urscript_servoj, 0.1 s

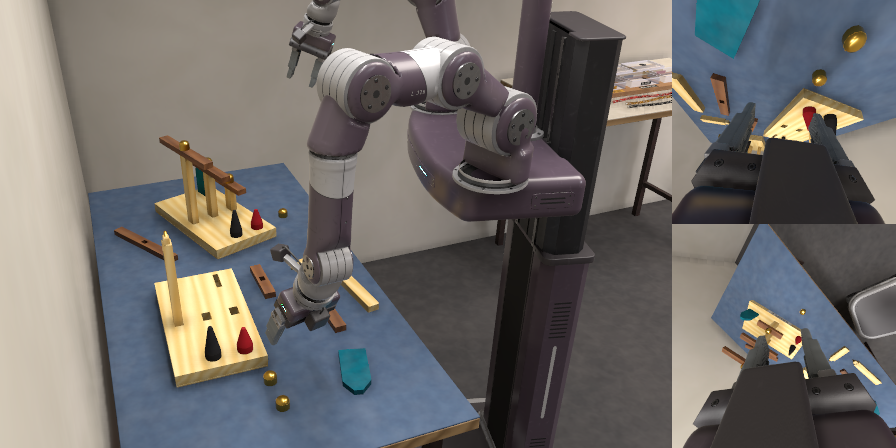R joints 35 14 -9 137 0 19 75, 353 -396 364, 28 -20 -94, -89 31 -33, 48. L joints 28 52 22 102 84 31 7, 415 252 101, 24 -44 -86, 88 48 0, 78. Torso joints 811. Base. Camera 436 1234 845, -9 -87 -48, -99 10 -1
servoj([0.6159, 0.2396, -0.1599, 2.3837, -0.0080, 0.3305, 1.3149]) # right
rq_move(125) # right
servoj([0.4949, 0.9090, 0.3859, 1.7791, 1.4663, 0.5350, 0.1230]) # left
rq_move(42) # left
set_torso([0.811])
set_base([0.000, 0.000, 0.0000])

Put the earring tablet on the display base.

servoj([0.6154, 0.2395, -0.1597, 2.3841, -0.0103, 0.3296, 1.3176]) # right
servoj([0.6013, 0.9563, 0.3625, 1.7874, 1.1715, 0.6191, 0.0663]) # left
set_base([0.000, 0.000, -0.0001])
